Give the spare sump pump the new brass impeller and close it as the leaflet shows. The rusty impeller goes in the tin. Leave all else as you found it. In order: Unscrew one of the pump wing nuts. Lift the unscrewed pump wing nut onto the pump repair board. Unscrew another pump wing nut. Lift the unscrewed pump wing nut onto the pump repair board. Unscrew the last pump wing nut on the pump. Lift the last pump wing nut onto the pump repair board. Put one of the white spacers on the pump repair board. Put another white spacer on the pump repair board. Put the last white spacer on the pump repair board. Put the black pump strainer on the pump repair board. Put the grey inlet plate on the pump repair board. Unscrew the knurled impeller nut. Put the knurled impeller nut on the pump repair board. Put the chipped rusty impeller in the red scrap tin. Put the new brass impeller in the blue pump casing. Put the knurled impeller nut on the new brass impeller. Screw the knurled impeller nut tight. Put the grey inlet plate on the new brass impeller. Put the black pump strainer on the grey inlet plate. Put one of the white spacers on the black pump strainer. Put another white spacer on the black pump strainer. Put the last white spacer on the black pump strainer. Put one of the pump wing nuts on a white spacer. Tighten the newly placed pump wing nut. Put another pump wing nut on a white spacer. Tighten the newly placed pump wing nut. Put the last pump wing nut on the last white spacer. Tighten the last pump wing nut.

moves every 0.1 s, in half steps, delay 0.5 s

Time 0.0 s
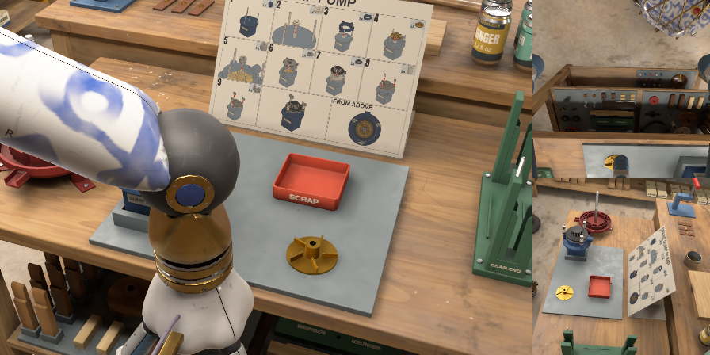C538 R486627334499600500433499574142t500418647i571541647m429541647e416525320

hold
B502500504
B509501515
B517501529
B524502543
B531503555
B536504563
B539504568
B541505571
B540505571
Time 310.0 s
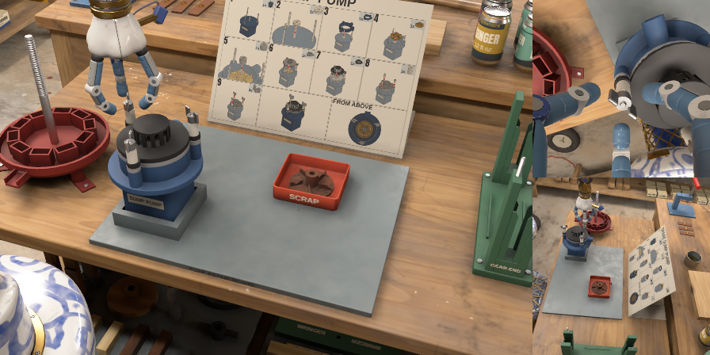C538 R444631465500600499533500405044t500470646i526515647m474515646e428533394

R476450417498438499500
R475470407498436499500
R479484421497450501500
R485490440497468501500
R491494466497484501500
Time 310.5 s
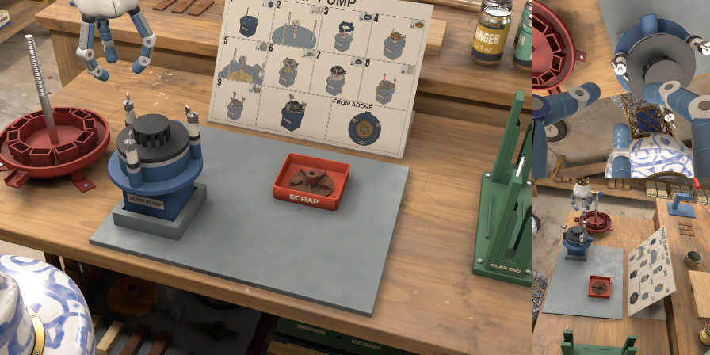C538 R443612462500600500549500413044t500470646i526515647m474515646e425528384

R496498486
hold
hold
hold
hold
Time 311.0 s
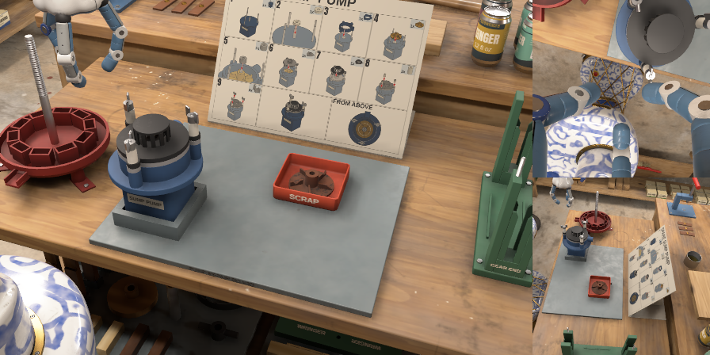C538 R438603441500600501584500446044t500470646i526515647m474515646e417524363

hold
hold
hold
hold
hold
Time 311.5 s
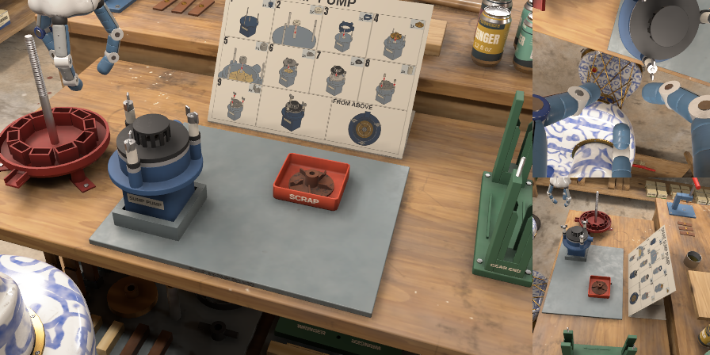C538 R437603439500600500586500448044t500470646i526515647m474515646e417524362

hold
hold
hold
hold
hold
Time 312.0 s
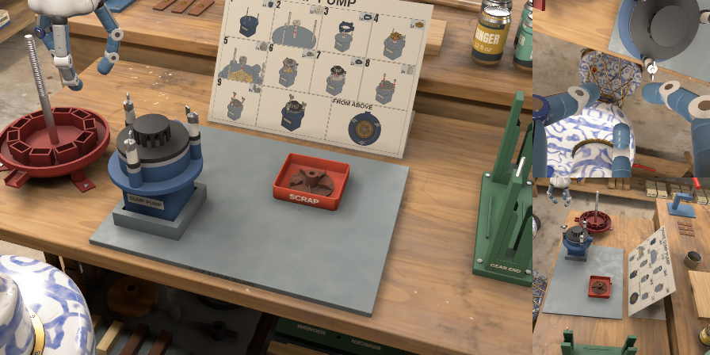C538 R437603439500600500586500448044t500470646i526515647m474515646e417524362

done
